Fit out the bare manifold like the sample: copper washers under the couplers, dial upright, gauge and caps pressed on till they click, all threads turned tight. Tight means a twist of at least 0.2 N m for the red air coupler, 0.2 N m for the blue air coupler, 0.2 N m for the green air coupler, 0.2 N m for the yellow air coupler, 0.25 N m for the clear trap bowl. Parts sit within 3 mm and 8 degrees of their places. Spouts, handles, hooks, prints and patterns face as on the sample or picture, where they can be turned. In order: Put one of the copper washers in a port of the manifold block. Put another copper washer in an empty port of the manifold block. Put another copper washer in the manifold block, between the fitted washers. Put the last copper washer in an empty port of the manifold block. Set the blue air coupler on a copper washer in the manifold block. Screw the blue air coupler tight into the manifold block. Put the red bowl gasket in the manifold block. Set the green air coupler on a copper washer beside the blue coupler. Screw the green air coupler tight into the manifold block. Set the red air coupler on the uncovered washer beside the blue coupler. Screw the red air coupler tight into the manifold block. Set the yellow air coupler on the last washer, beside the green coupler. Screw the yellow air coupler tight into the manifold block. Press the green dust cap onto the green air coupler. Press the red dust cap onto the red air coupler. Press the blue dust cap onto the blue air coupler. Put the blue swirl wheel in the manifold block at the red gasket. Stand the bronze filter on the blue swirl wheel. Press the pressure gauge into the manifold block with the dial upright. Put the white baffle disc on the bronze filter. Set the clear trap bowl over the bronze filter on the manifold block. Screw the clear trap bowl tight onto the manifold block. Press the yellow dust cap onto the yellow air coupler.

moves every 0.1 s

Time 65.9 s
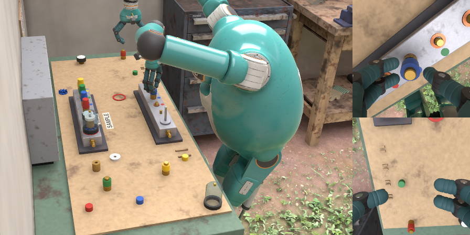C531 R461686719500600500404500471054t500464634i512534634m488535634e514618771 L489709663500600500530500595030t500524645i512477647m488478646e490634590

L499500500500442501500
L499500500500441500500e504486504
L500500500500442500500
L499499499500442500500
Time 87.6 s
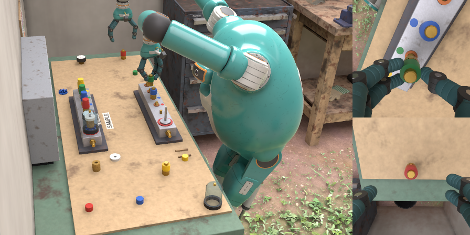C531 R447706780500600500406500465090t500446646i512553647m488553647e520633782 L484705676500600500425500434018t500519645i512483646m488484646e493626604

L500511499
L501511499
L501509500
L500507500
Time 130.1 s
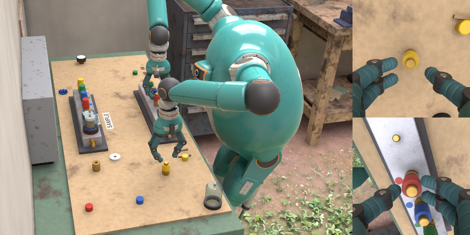C531 R493709649500600501400500498025t500478646i512520646m488521647e490608710 L505715559500600500594500534034t500526646i512474647m488475646e564637518

R500499500500442500500t500498500e489514510
R500501500500442500500i500501500
R500500500500441500500i500501500e491515506
R500500500501441500500
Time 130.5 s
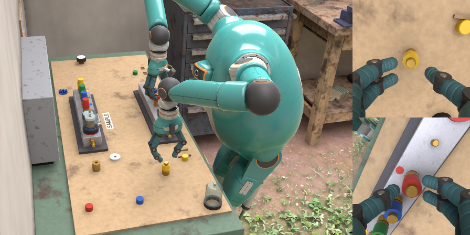C531 R493709649500600500446500416029t500476646i512522646m488523647e486614714 L505715558500600500594500534034t500526646i512474647m488475646e565637518

R500500500501442500500e492514505
R499500500501442499500
R499500500501441499500e494511505
R499501500500441500500
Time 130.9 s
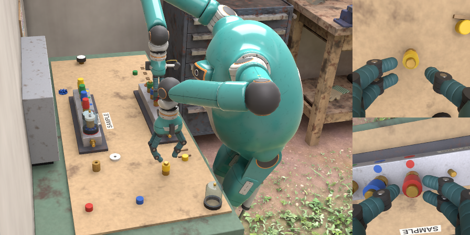C531 R493709649500600500530500405029t500476646i512522647m488523647e483620717 L505715558500600500594500534034t500526646i512474647m488475646e565637518

R500500499500442500500
R500500500501442500500e495512501
R500500500501442500500
R500500499501442500500e496510501
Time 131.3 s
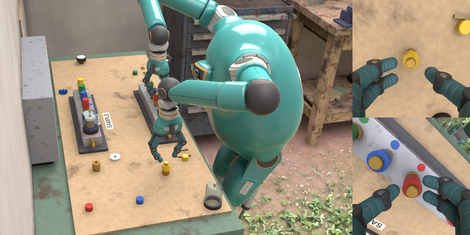C531 R493709649500600500592500461029t500476646i512522647m488523647e481625718 L505715558500600500594500534034t500526646i512474647m488475646e565637518

R500500499501441500500
R500500499500441499500e497509502
R500501500501442499500
R500500500500441500500
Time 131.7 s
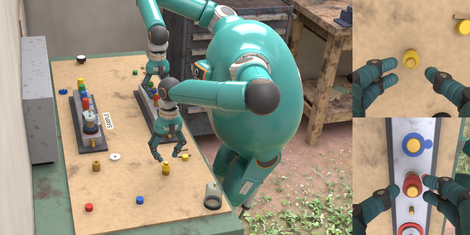C531 R493709648500600500589500546029t500476646i512522647m488523647e479630719 L505715558500600500594500534034t500526646i512474647m488475646e565636518

R501501500500442500500e497509501
R501502500501442500500
R500504500501446500500t500505500i500496500m500495500
R500503500500465500500t500506500i500495500
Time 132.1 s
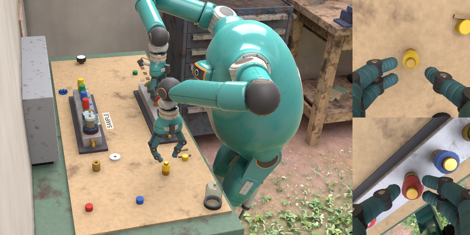C531 R493710648500600500529500596025t500478646i512521647m488521647e477635720 L505715558500600500594500534034t500526646i512474647m488475646e565637518

R500501500t500506500m500495500
R500500500500498500500t500501499i500495500m500495500
Ri500495500m500499500
Rt500503499i500499500m500498499
Rt500509497i500497498m500495498
Rt500514496i500494497m500492497
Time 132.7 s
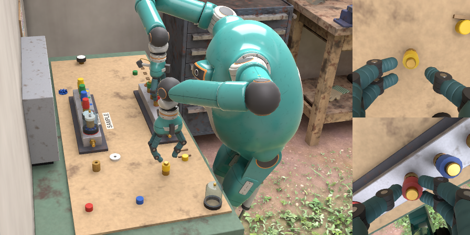C531 R493710648500600500524500597019t500481646i512517646m488518647e477636720 L505715558500600500594500534034t500526646i512474647m488475646e565637518

R500500500500504500500i500493497m500491497
R500500500500524500500e502493499
R500500501500546500500
R500500501499556500500
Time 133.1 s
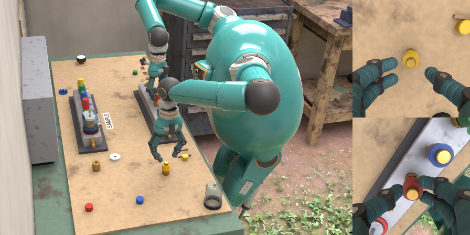C531 R493710648500600500564500577018t500482646i512517646m488518647e478634719 L505715558500600500594500534034t500526646i512474647m488475646e565637518

R500500501499559500500e503490499
R500500501500559500500
R501500500500559500500i500492498m500490497
R500500500500558501500t500514494i500491497m500489496e504488498
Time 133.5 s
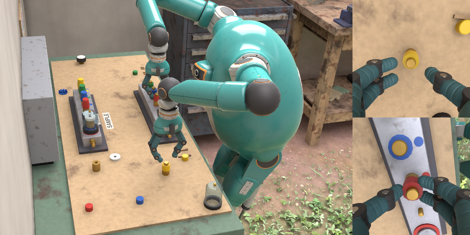C531 R493710649500600500600500499018t500482646i512517646m488517647e479630719 L505715558500600500594500534034t500526646i512474647m488475646e565637518

R500500500499558501500
R500500500499558500500
R500500500499559500500e504490498
R500500500500559500500t500516494i500490497m500488496
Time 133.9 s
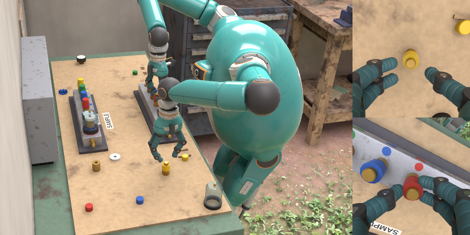C531 R493710649500600500564500423018t500482645i512517646m488517646e481625718 L505715559500600500594500534034t500526646i512474647m488475646e565637518

R500500499500559500500e506486495
R500499499499559501500t500513495i500491497m500490496
R500500499499558501500t500515494i500490496m500489496
R500500499499558500500t500516494m500488496e506488496
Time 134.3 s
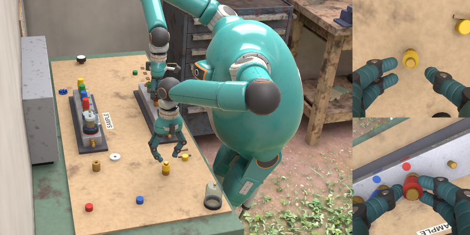C531 R493711649500600500482500402017t500482646i512516646m488517646e483620716 L505715558500600500594500534034t500526646i512474647m488475646e565637518

R500500499500558500500
R500500499500558500500e508486492
R499500499499558501500t500513495i500492497m500490496
R499500500499559501500t500515494i500491497m500489496
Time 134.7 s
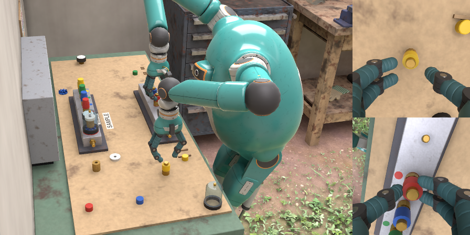C531 R494711649500600500413500450018t500482646i512516646m488517646e486614713 L505715558500600500594500534034t500526646i512474647m488475646e565637518

R499499500500559500500t500516494i500490497m500488496e510485492
R499500500500559500500
R499500500500558501500e513482491
R499500500499558501500
